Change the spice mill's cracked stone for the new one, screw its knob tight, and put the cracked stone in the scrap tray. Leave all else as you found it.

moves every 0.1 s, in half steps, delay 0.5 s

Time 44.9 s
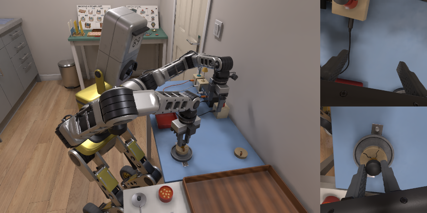C536 R529652390500600500580500560026e476574346 L572638441500600500518500402090e549605506

R499500498500388500500
R498500497500388500500
R498500497500388500500
R498500497500388500500e504522488
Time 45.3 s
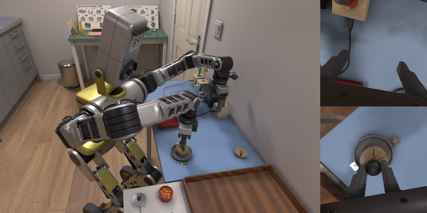C536 R529652390500600500510500600026e479581340 L572637441500600500518500402090e549605506

R498500497500388500500
R500500496500388500500
R500500496500388500500
R500500496500388500500
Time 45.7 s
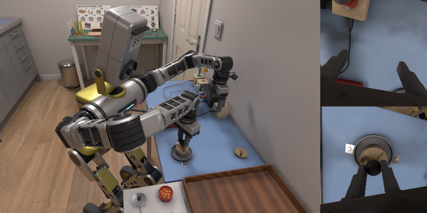C536 R529652390500600500433500574026e481588337 L572638441500600500518500402090e549605506

R500500496500388500500e504518495
R500500496499388498500
R502500496499388498500
R502500496500386500500
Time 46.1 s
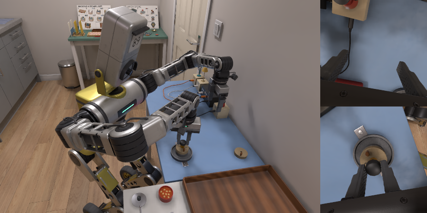C536 R529652390500600500400500499026e483593334 L572638441500600500518500402090e549605506

R502498496500388500500
R502500496499418498500
R502500496499462498500
hold
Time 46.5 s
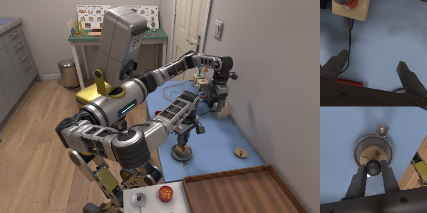C536 R529652390500600500433500425026e484598333 L572638441500600500518500402090e549605506

hold
R500500500500500500500
hold
hold
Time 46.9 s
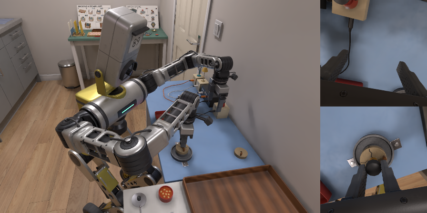C536 R529652390500600500503500400026e485603333 L572637441500600500518500402090e549605506

hold
R500500500500502500514
R500500500500500500511
R500500500500500500500
hold
R500500500500506500500
R502500499500542500500
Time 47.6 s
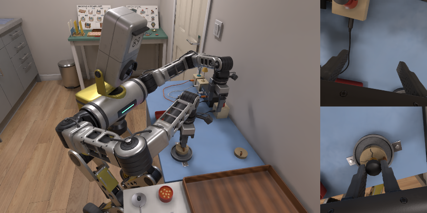C536 R529652390500600500508500400026e485603333 L572637441500600500518500402090e549605506

R502500499500586500500
R502500499500608500500
R500498500500612500500
R500498500500612500500
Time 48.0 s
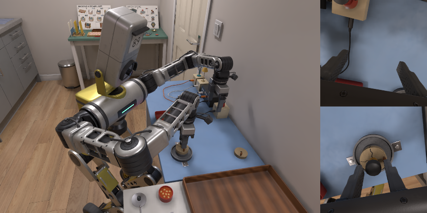C536 R529652390500600500507500400037e485603333 L572637441500600500518500402090e549605506

R500500500500612500500e493476504
R500500500500612500500
R500500500500612500500
R500500500500612500500
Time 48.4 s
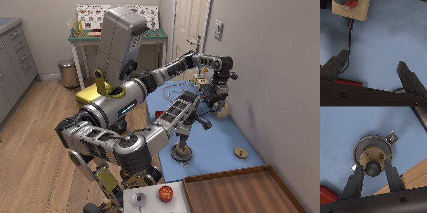C536 R529652390500600500457500410037e485601333 L572637441500600500518500402090e549605506

R498500501500612500500e491470508
R498500501500614500500
R500500500500614500500
R500500500500612500500
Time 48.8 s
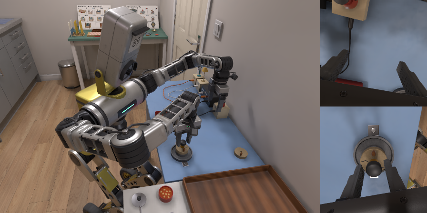C536 R529651390500600500404500472037e483596334 L572637441500600500518500402090e549605506

R502498499500612500500
R500500500500612500500e489468516
R500500500500612500500
R500500500500612500500
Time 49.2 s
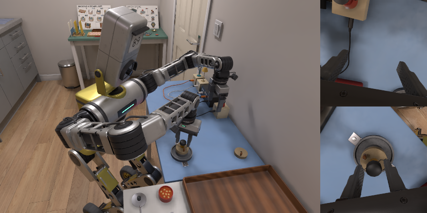C536 R529651390500600500415500553037e482590335 L572637441500600500518500402090e549605506

R500500500500612500500
R500500500500612500500
R500500500500612500500e486466527
R500500500500612500500
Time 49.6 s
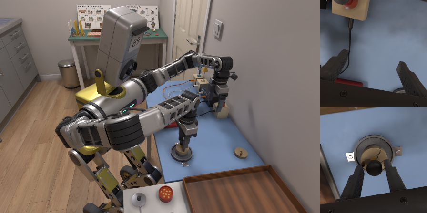C536 R529652390500600500482500598037e480585338 L572638441500600500518500402090e549605506

R500498500500612500500
R500498500501612502500
R500500500501608502500
R500500500500570500500
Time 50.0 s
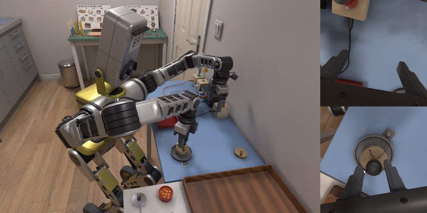C536 R529652390500600500561500579037e478578342 L572637441500600500518500402090e549605506

R500500500500526500500
R500500500500504500500
R500500500500500500485
hold
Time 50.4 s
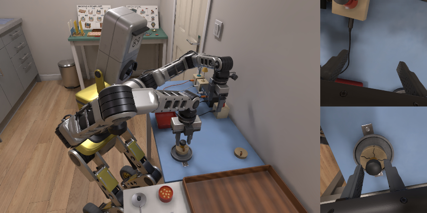C536 R529651390500600500600500508037e475572349 L572637441500600500518500402090e549605506

hold
hold
R500500500500494500500
R500500500500458500494
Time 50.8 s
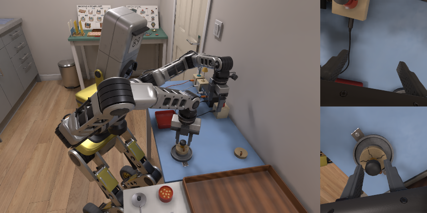C536 R529651390500600500597500476037e474569352 L572637441500600500518500402090e549605506

R500500500500414500500
R500500500500392500500
R500500500500388500500
R500500500500388500500e510526475
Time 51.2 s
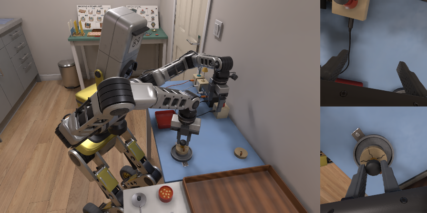C536 R529651390500600500597500476026e474569352 L572637441500600500518500402090e549605506

R500500500500388500500
R500500500500388500500
R499500498502388499500
R499500498502388499500
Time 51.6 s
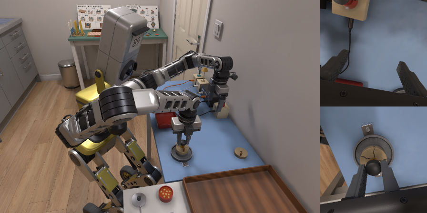C536 R529651390500600500596500528026e476574347 L572638441500600500518500402090e549605506

R499500498500388500500
R499500498500388500500
R499500498500388500500e506524487
R499500498500388500500
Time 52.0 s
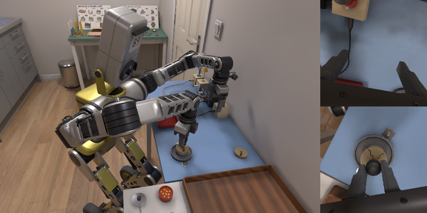C536 R529651390500600500544500590026e478580341 L572637441500600500518500402090e549605506

R498500497500388500500
R498500497500388500500
R500500496500388500500
R500500496500388500500e505520492
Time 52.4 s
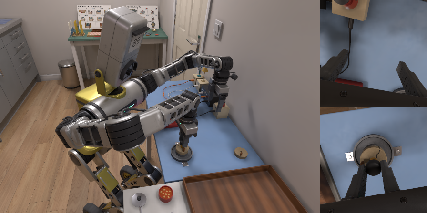C536 R529651390500600500462500593026e481587337 L572638441500600500518500402090e549605506

R500500496500388500500
R500500496500388500500
R501500497500388500500
R501500497500388500500
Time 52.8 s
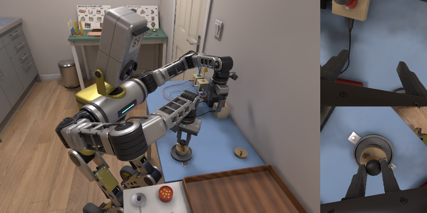C536 R529651390500600500406500534026e482593335 L572638441500600500518500402090e549605506

R501500497500388500500e504518495
R501500497500388500500
R501500497502392499500
R501500497502428499500
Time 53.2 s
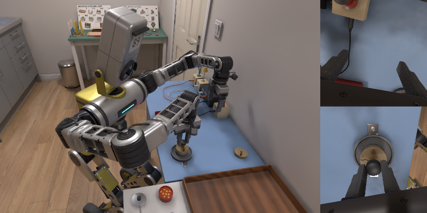C536 R529651390500600500412500453026e484598333 L572637441500600500518500402090e549605506

R501500497500472500500
hold
hold
R500500500500500500500
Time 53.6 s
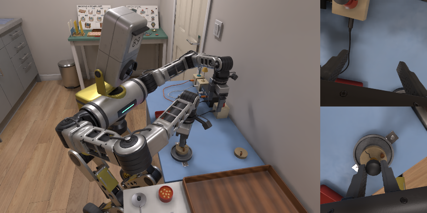C536 R529651390500600500476500403026e485602333 L572637441500600500518500402090e549605506

hold
hold
hold
R500500500500502500515
R500500500500500500512
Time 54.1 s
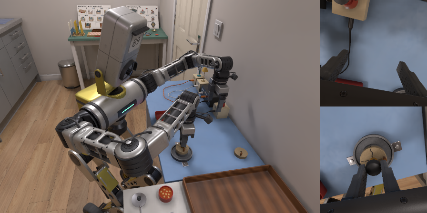C536 R529651390500600500508500400026e486604332 L572637441500600500518500402090e549605506

R500500500500500500500
hold
R500500500500514500500
R502500499500556500500
R502500499500596500500
R500500500500610500500
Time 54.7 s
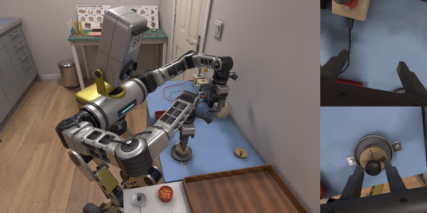C536 R529651390500600500508500400038e486604332 L572637441500600500518500402090e549605506

R500500500500612500500
R500500500500612500500
R500500500500612500500e492474502
R500500500500612500500
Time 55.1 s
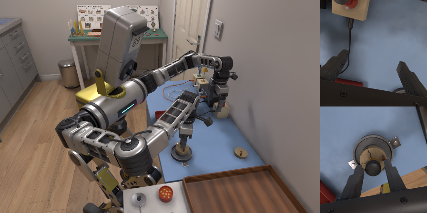C536 R529651390500600500480500402038e485603333 L572637441500600500518500402090e549605506

R500498500500614500500
R500500500500614500500
R500500500500612500500
R498500501500612500500e491474508
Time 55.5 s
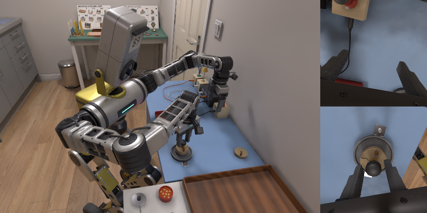C536 R529651390500600500414500449038e484600333 L572637441500600500518500402090e549605506

R500500500500612500500
R500498500500612500500
R500498500500612500500
R500500500500612500500e489468513
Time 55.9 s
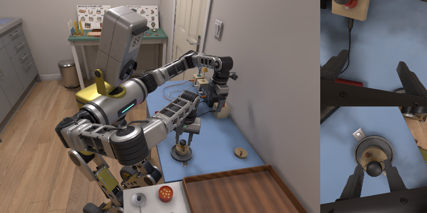C536 R529651390500600500405500530038e483595334 L572638441500600500518500402090e549605506

R500500500500612500500
R500500500500612500500
R500500500500612500500
R500500500500612500500
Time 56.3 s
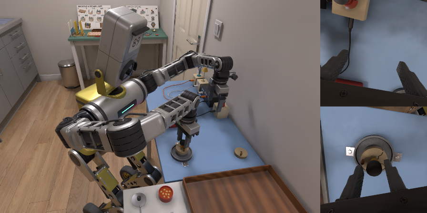C536 R529651390500600500458500591038e481589336 L572637441500600500518500402090e549605506

R500500500500612500500
R500500500500612500500e487466529
R500500500500612500500
R500498500500614500500
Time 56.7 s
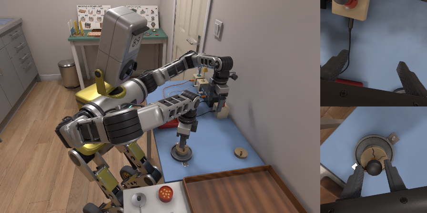C536 R529651390500600500539500592038e479583339 L572637441500600500518500402090e549605506

R500500500501600502500
R500500500500556500500
R500500500500518500500
hold
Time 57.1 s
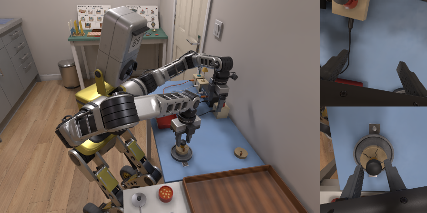C536 R529651390500600500595500532038e477576344 L572638441500600500518500402090e549605506

R500500500500498500484
R500500500500498500500
hold
hold
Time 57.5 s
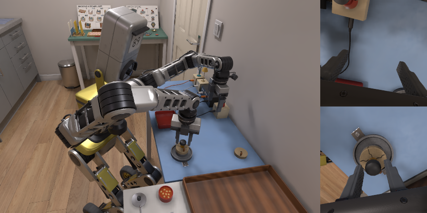C536 R529651390500600500597500476038e475571349 L572637441500600500518500402090e549605506

R500500500500486500494
R500500500500444500500
R500500500500406500500
R500498500500390500500
R500498500500388500500
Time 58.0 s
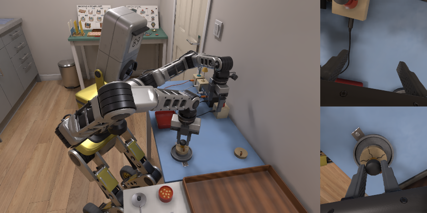C536 R529651390500600500597500476027e475571349 L572637441500600500518500402090e549605506

R500498500500388500500
R500498500500388500500
R498498501500388500500e507526481
R497498499500388500500
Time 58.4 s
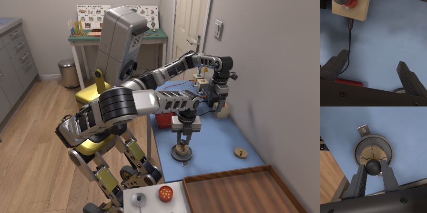C536 R529651390500600500599500514026e476574346 L572638441500600500518500402090e549605506

R497498499500388500500
R497498499500388500500
R499498498500388500500
R498496497500388500500e506522487
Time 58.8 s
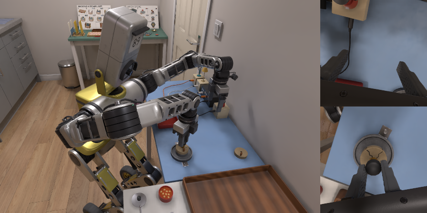C536 R529651390500600500556500583026e479581340 L572638441500600500518500402090e549605506

R498496497500388500500
R498496497500388500500
R498496497500388500500
R500496496500386500500
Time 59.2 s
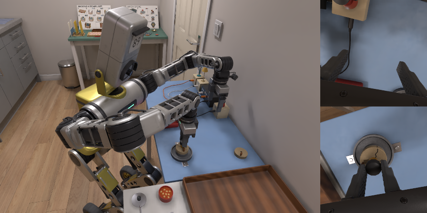C536 R529651390500600500477500597026e481588337 L572638441500600500518500402090e549605506

R500496496500386500500e503518493
R500496496500388500500
R500496496500388500500
R500496496499388498500
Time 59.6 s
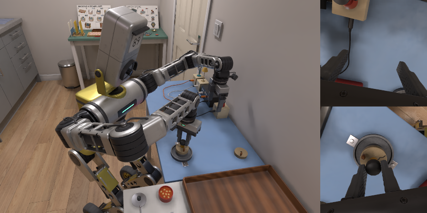C536 R529651390500600500412500548026e483593335 L572638441500600500518500402090e549605506

R502494496499388498500
R502494496499388498500
R502494496499388498500e501508497
R502494496499402498500
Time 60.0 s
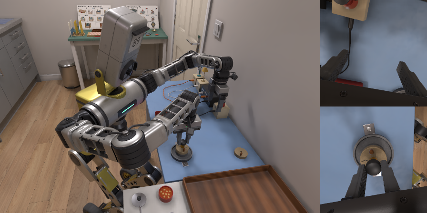C536 R529651390500600500406500466026e484598333 L572638441500600500518500402090e549605506

R501498497500444500500
R502500499500482500500
hold
hold
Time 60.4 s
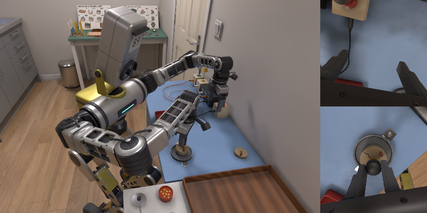C536 R529651390499600500462500407026e485603333 L572637441500600500518500402090e549605506

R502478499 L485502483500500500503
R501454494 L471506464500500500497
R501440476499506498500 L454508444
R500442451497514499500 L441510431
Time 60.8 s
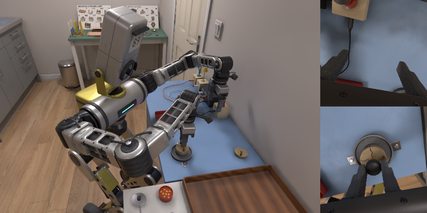C536 R529650390500600501507501400026e486604332 L572637441500600500518500402090e549605506

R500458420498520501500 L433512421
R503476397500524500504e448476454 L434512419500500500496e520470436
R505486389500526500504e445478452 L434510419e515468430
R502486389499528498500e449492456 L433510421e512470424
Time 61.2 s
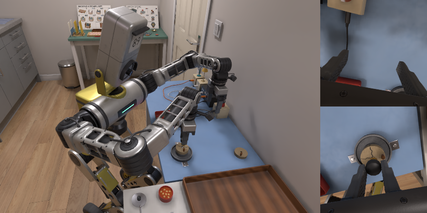C536 R529646389500600500507500400027e485602333 L569638437500600500518500402087e550604504

R502488389500528500500e457502461 L433512421e510476421
R504488387500528500500 L435512420498500501496e506478414
R505486389500526500500 L435512420e501480413
R503488395497524499500 L438516425498500501496e496484413
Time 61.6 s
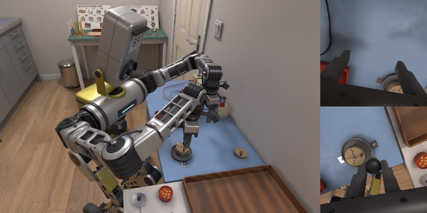C536 R529637373500600499494499400026e477597326 L555641421501600500518500402083e554599492

R502490415497520499500 L449528440
R501492441500514500500 L464544456498500501497
R501496471500508500500 L481554477
L495554491
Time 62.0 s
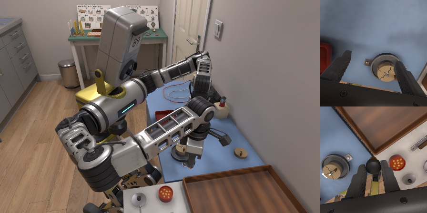C536 R530634349500600500473500404026e467596317 L541643404501600500518500402079e556593474

L500548500
L500540500
L500524500
R500500500 L500506500500500500503
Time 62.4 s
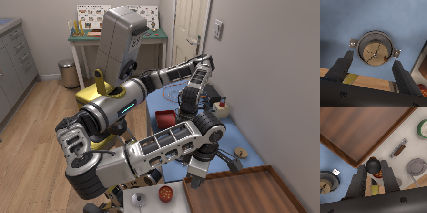C536 R530631331500600500459500409026e463597314 L530649391500600500518500402072e556592458

hold
L500500500500500500495
hold
hold
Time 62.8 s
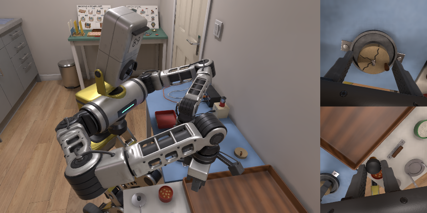C536 R530631330500600499458500409026e463597314 L529660390500600500518500402072e557597456

hold
L500500500500500500480
hold
hold
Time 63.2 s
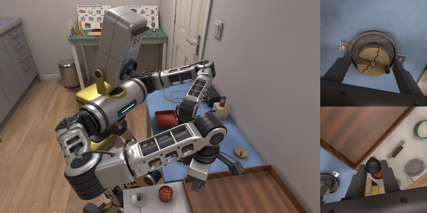C536 R530631330500600499458500409026e463597314 L529661390500600500518500402070e557597456

hold
L500500500500500500493
hold
L500500500500500500504
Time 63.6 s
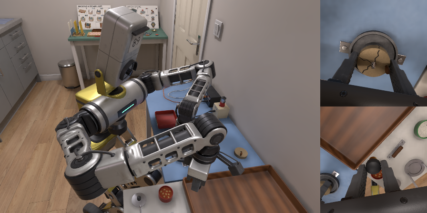C536 R530631330500600499458500409026e463597314 L529661390500600500518500402055e557597456

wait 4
L500478500
L501454502
L506438506e488468512
L516436511503500501500
L543456532
L569482556500500500500
L584498568
L585504570
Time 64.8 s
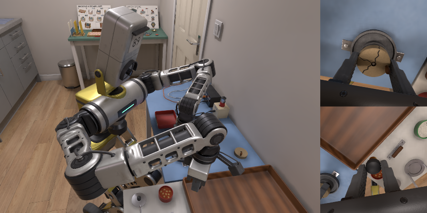C536 R530631330500600499458500409026e463597314 L529656390500600500518500402055e557596456

L585506570e496522578
L586506572e492520571
L587504569e490522565
L586508567
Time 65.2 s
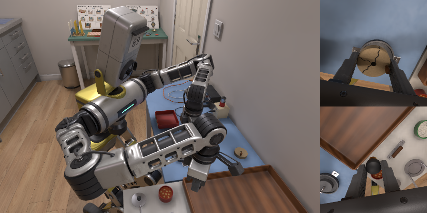C536 R530631330500600499458500409026e463597314 L538647397500600500518500402055e557593466

L579524564
L567542555
L541566533
L515578512
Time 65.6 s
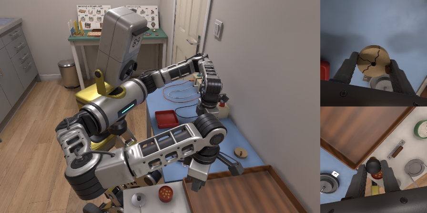C536 R530631330500600499458500409026e463597314 L556648412500600500518500402055e557599484

L501564502
L499540498
L499518498
hold
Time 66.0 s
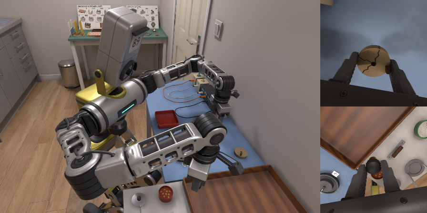C536 R530631330500600499458500409026e463597314 L573653425499600500518500402055e555606495

hold
L500500500500500500515
hold
hold
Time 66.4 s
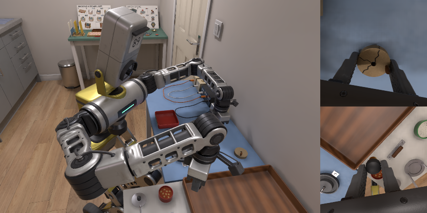C536 R530631330500600499458500409026e463597314 L575666427500600500518500402055e555611496

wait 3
L500496500
L500478500e499488498
L501454497e498478497
R500500500 L504432488e501472486
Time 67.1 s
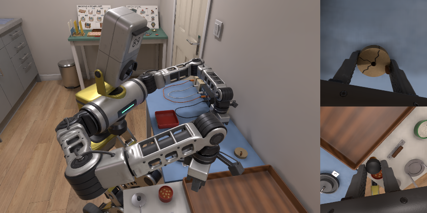C536 R530631330500600499458500409026e463597314 L575667427500600500518500402058e555611496

L514424473500500500505e504466469
L527446444
L537476419500500500505
L543498406
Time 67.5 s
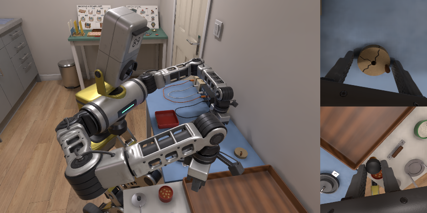C536 R530631330500600499458500409026e463597314 L575665427500600500518500402070e555610496

L546504406500500500504
L544506407
L543504413
L534504430
